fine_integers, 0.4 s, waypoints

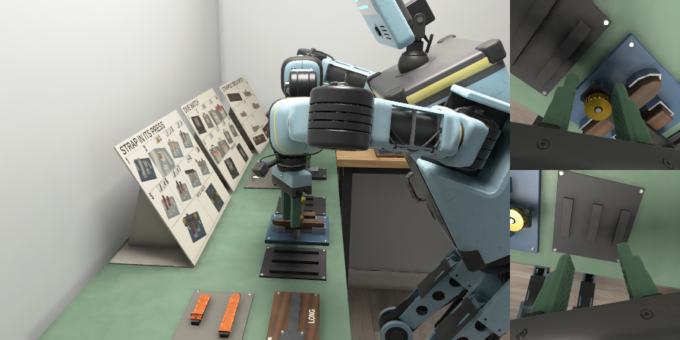R 380 -81 132, 0 0 -100, 38 -93 0, 46. L 404 166 67, 0 0 -100, 45 -89 0, 36. Base. Camera 379 1186 500, 10 -95 -30, -100 -10 -2
37960,-8088,13196,30790,6067,-13,4600,40370,16644,6721,-30526,-7267,-46,3566,0,0,0

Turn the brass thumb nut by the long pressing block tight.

37863,-8105,13250,30794,6069,9,4600,39024,15026,6789,-28240,-13691,68,3544,-22,4,1
